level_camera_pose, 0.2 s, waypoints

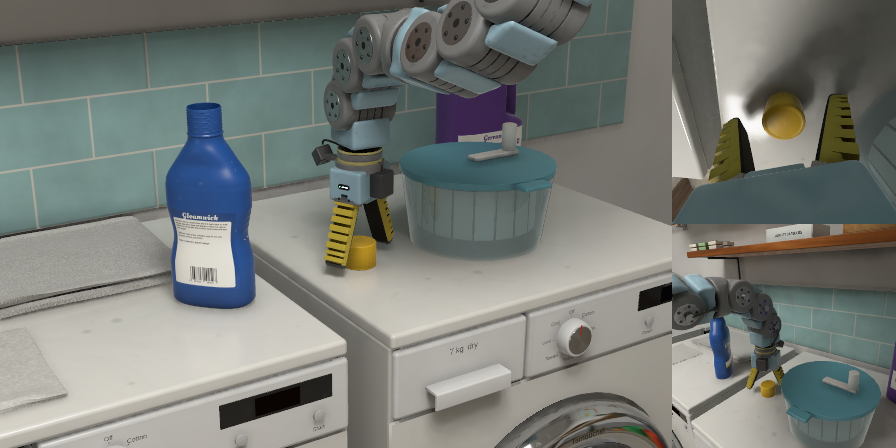R 29 521 1332, 0 100 0, 57 0 82, 92. Base. Camera 537, 0 34 94, 100 1 0
R507630583500600500557500582092 B500500500

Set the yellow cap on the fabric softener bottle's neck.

R507630583500600500557500582052
